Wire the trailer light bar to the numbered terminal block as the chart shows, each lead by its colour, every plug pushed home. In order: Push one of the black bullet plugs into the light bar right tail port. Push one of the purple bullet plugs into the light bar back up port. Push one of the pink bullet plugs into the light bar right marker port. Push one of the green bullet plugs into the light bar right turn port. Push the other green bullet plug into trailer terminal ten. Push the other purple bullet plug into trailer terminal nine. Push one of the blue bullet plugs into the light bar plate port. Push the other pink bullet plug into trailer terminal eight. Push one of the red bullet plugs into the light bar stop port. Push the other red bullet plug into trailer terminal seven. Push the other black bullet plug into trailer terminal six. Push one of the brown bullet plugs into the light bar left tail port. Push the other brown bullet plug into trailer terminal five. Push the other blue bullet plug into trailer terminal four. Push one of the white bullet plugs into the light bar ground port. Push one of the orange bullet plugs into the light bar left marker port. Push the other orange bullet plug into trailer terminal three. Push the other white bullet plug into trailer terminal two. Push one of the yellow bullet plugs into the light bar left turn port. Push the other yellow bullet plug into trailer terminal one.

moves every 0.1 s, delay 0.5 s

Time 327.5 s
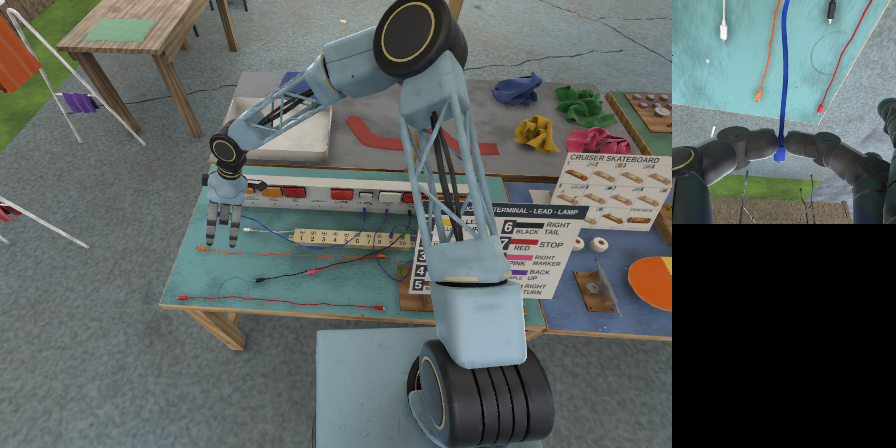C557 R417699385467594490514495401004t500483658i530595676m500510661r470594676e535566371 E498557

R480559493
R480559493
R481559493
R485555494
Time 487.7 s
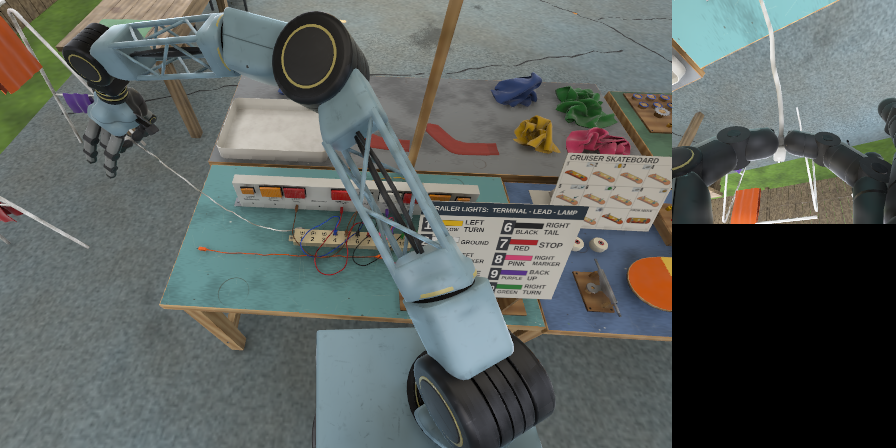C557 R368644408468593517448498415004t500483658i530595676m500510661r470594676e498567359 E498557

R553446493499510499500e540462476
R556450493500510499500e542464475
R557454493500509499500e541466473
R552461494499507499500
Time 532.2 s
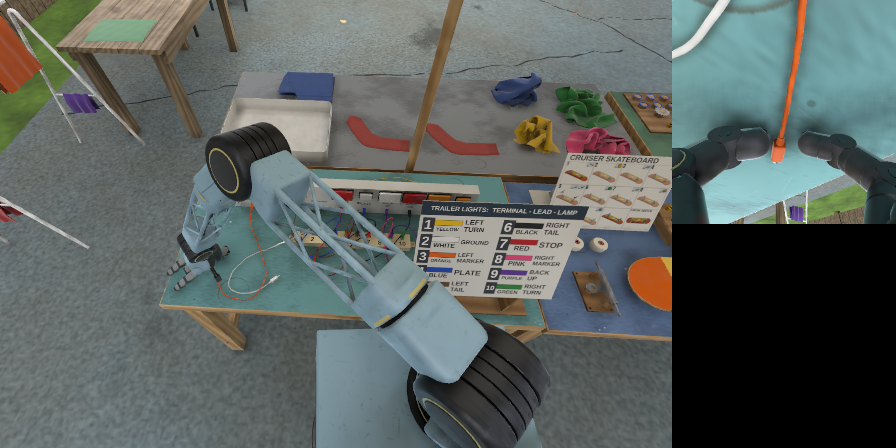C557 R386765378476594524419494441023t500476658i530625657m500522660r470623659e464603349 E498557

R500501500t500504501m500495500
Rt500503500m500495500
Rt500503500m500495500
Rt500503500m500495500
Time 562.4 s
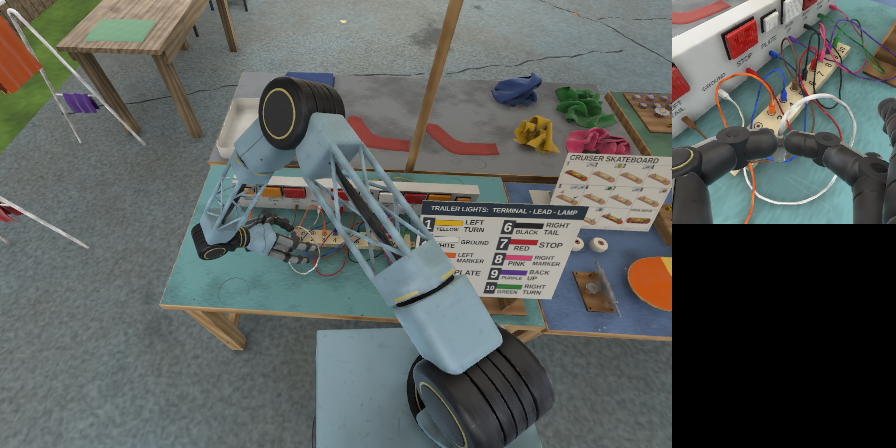C557 R469725388570553549557499418004t500482658i530595676m500510661r470594676e486593364 E498557

hold
hold
R500500500t500507496i500498500m500490494
Rt500505497m500493496
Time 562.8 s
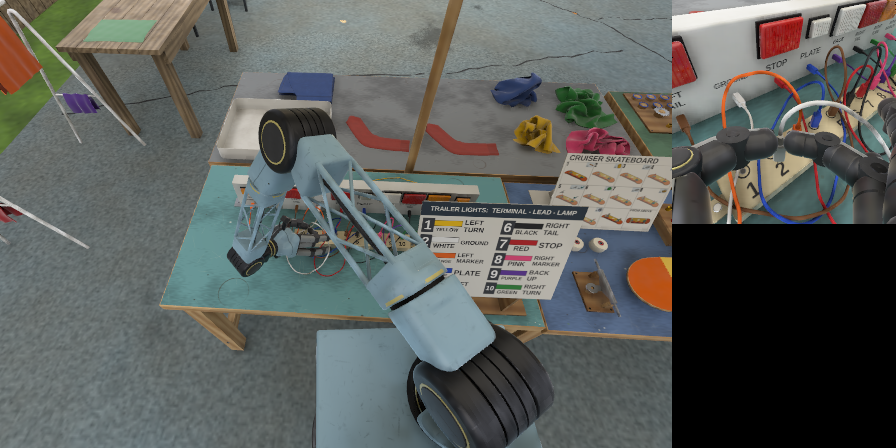C557 R479742403561543566575495434004t500482658i530595676m500510661r470594676e484607366 E498557

R500501501501500500500i500499500
R499502500503500500500i500501500
R498503500504501499500
R497504500505501498500
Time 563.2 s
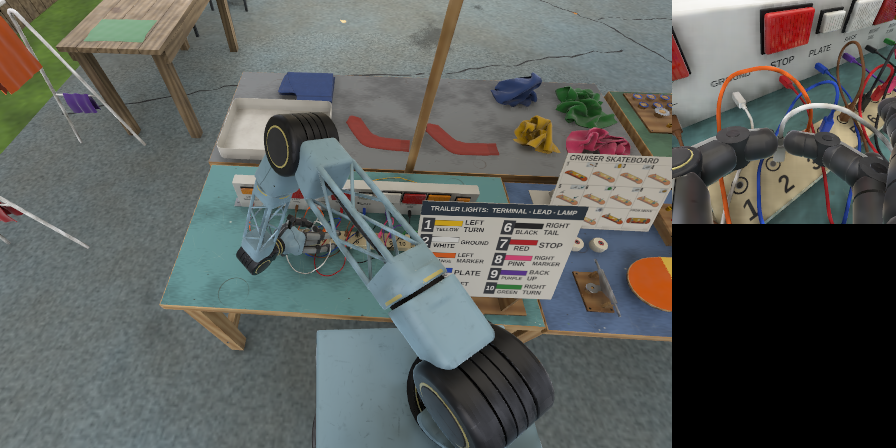C557 R482746407560543568576495436004t500482658i530595676m500510661r470594676e485610368 E498557

R497503501505501498500
R498502500504500499500
R500502500
R501503500m500491495
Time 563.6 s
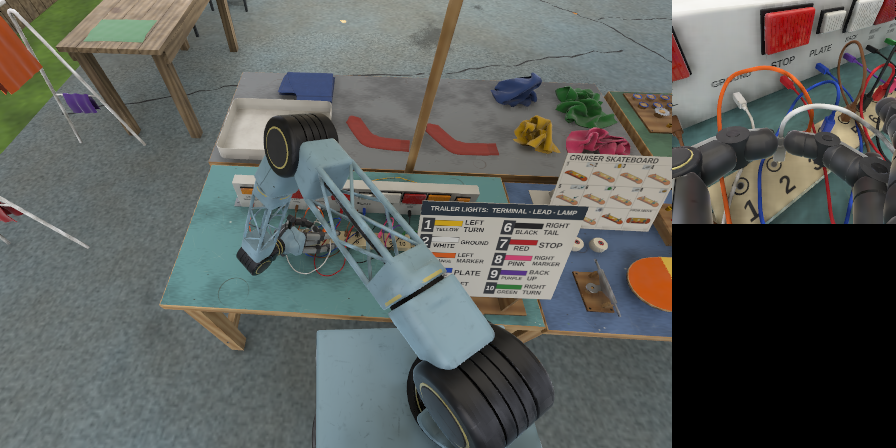C557 R482747407560542569576496436004t500482658i530594676m500510661r470594676e484611367 E498557

R500503500
R500502500
R500502500
R501502500
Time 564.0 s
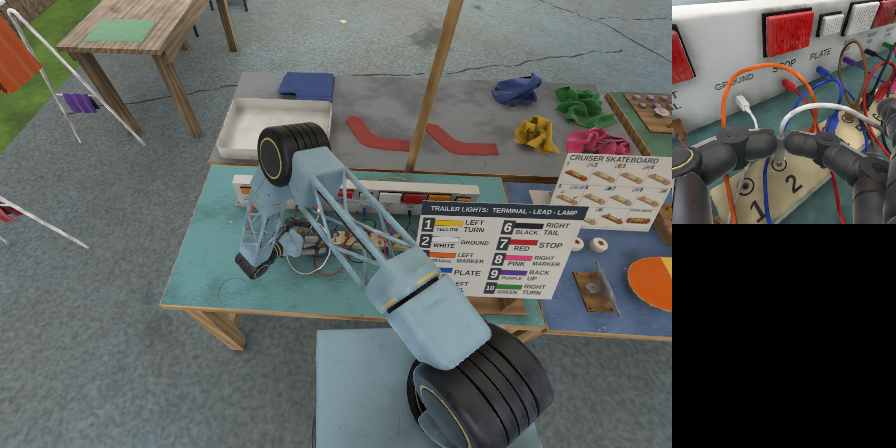C557 R481748407561536570576499435004t500482658i530594677m500510661r470594676e481615366 E498557

R500503500
R500502500
R500503500
R500503500t500506497m500490494
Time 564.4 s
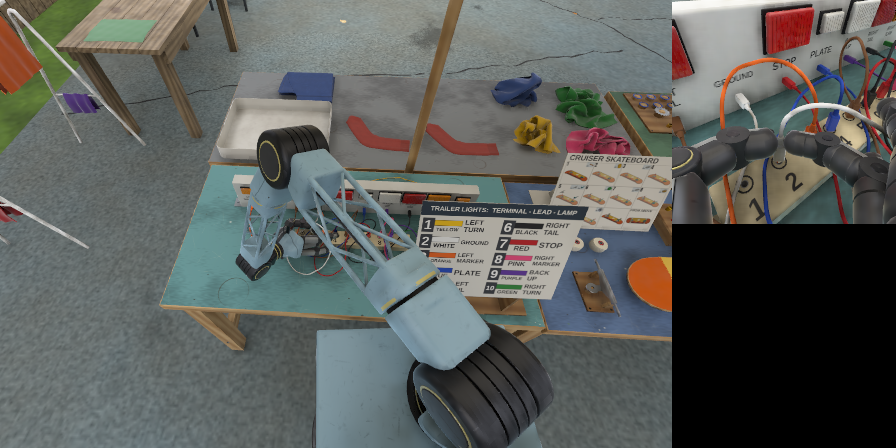C557 R481749407561536570576499435004t500482658i530594677m500510661r470594676e481616365 E498557

R500503500t500507496m500488493
R500503500t500508496m500487492
R501504500t500509495m500486491
Rt500510495m500484491
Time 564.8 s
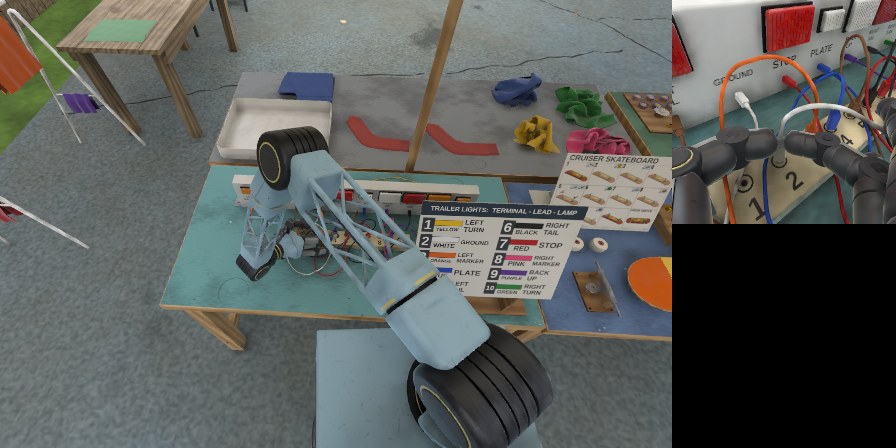C557 R481750407561536571576499435004t500482658i530594677m500510661r470594676e480617365 E498557

Rm500483490
R500504500
hold
R501504499
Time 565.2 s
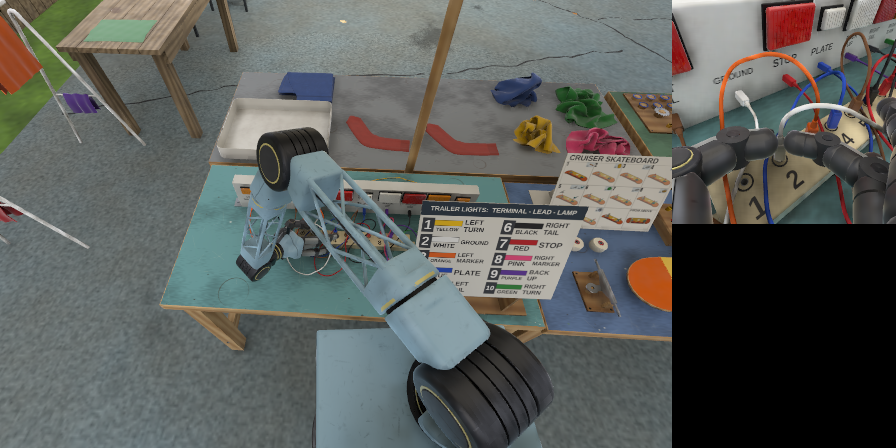C557 R481750407561536571576499435004t500482658i530594677m500510661r470594676e480618365 E498557

hold
R501504500
hold
hold
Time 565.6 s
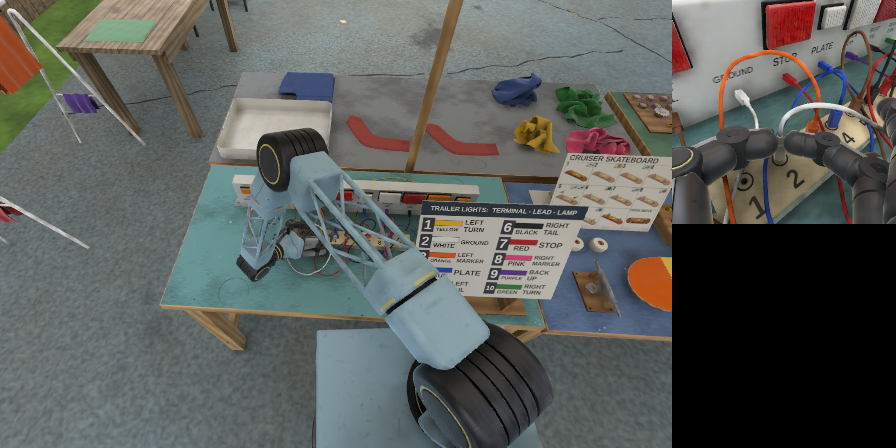C557 R481751407561536571576499435004t500482658i530594677m500510661r470594676e480618365 E498557

hold
hold
R501504500
hold
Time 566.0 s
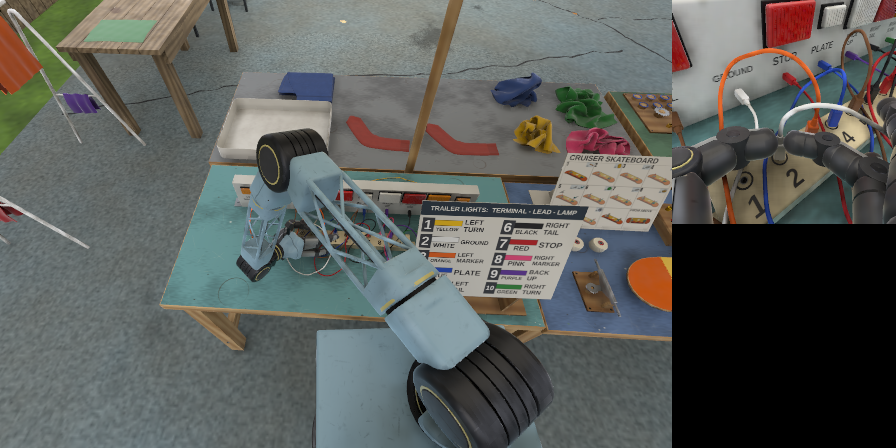C557 R481751407561536571576499435004t500482658i530594677m500510661r470594676e480618365 E498557

hold
R501505500
hold
hold
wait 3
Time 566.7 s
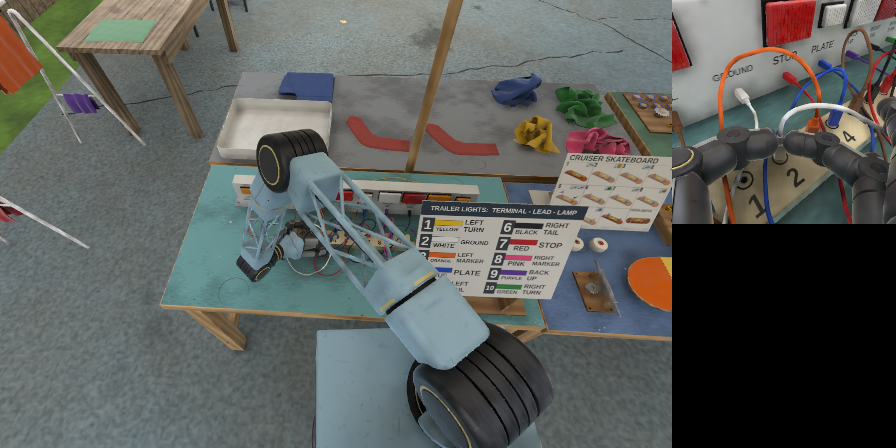C557 R481751407561536571576499435003t500483658i530594677m500509661r470594676e480619365 E498557

R501503500
R501504500
hold
R501504500
R501504500
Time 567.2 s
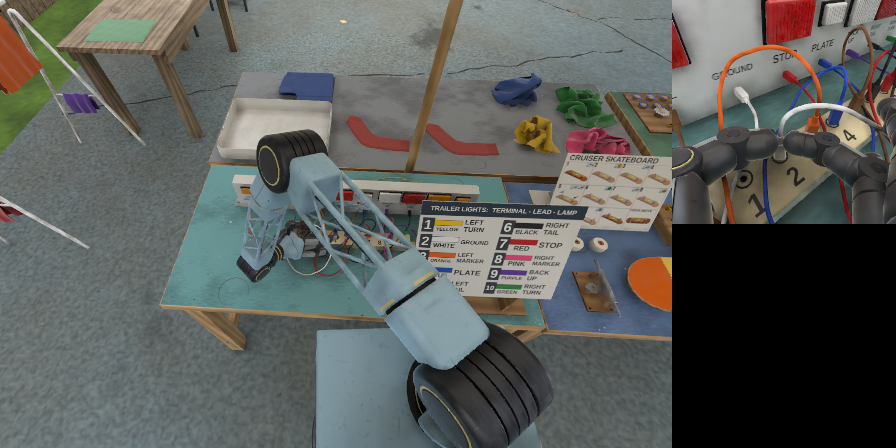C557 R481752407561536571576499435003t500483658i530594677m500509661r470594676e480619365 E498557

hold
hold
hold
R500500500i500502499m500485491r500503499
R500501500t500504497i500513493m500495495r500512494
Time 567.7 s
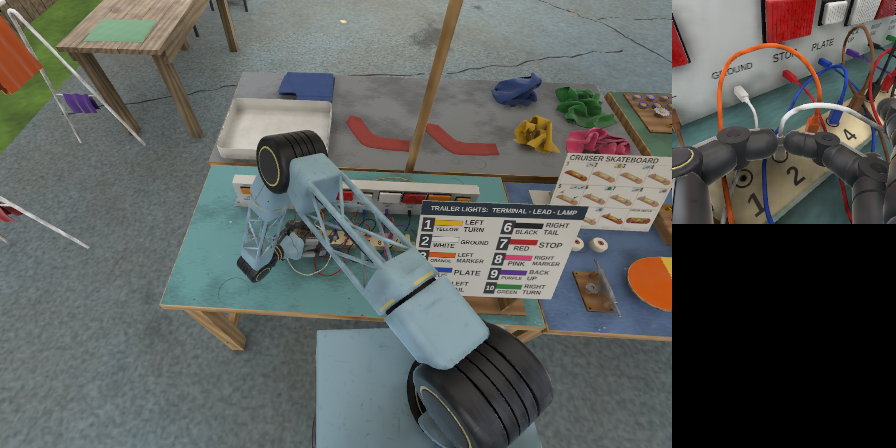C557 R481752407561536571576499435003t500483658i530594677m500510661r470594676e480619365 E498557

Rt500496499i500521488m500507498r500519490
Rt500493500i500522487m500512499r500522486
Rt500492500i500518487m500513500r500519487
Rt500494501i500512491m500509501r500513490
Rt500498500m500503500
hold
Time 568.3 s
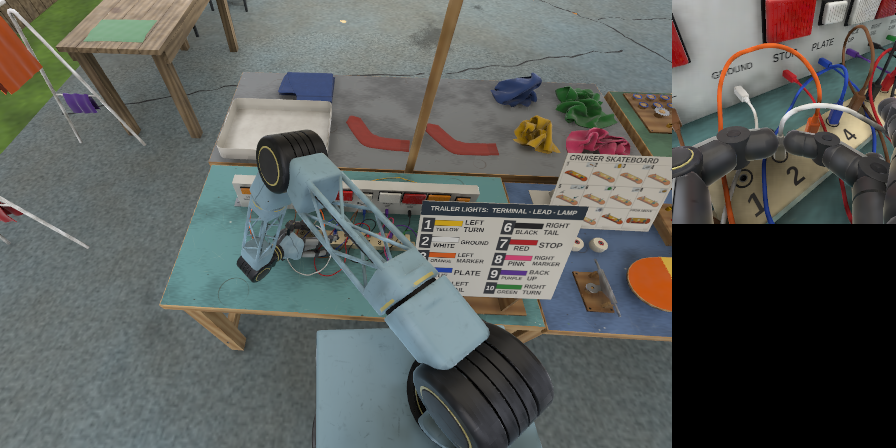C557 R481752407561536570576499435004t500483658i530597675m500510661r470598675e480619365 E498557

Rm500499500
R496496495
R488491487
R472483482500501500500
